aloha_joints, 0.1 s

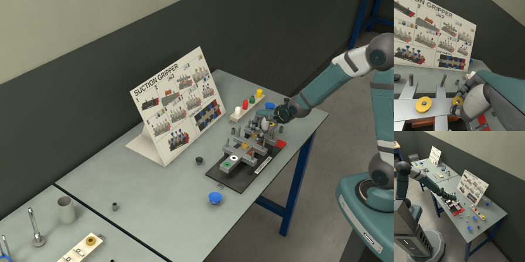R joints 67 14 135 -11 28, 268 -421 916, 31 0 -95, 1 -100 1, 10, tips 13 30 124, 15 63 125, 6 45 62. Torso joints 593. Base. Camera 898 681 1906, -27 -74 -62, -95 31 5
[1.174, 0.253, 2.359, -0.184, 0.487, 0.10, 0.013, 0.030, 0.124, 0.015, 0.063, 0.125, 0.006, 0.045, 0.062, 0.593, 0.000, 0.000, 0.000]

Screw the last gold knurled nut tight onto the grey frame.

[1.183, 0.249, 2.356, -0.171, 0.463, 0.00, 0.013, 0.031, 0.123, 0.015, 0.062, 0.124, 0.006, 0.045, 0.062, 0.593, 0.000, 0.000, 0.000]
